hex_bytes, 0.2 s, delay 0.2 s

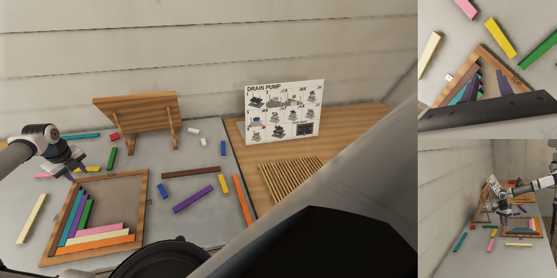R -510 577 346, -7 100 -1, 44 4 90, 38. Base. Camera 658, 0 73 68, 100 0 0

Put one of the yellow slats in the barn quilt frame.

8CD8C183A7EC7C8649A83800800800
